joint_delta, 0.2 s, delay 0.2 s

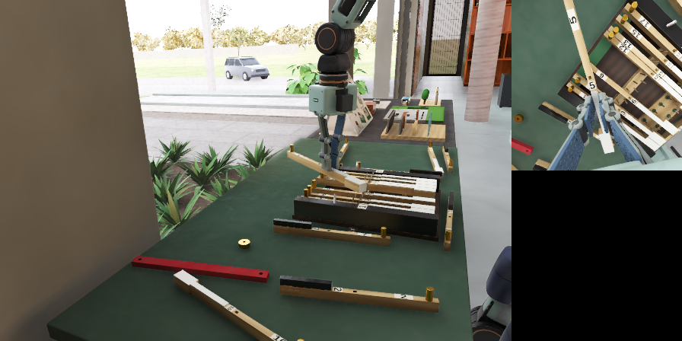R joints -19 33 -21 116 21 33 20, 469 12 121, 2 0 -100, -59 -81 -1, 10. Torso joints 445. Base. Camera 243 867 405, 42 -85 -32, -90 -43 -5

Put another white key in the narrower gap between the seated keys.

R578403575677423405234490 B500500500
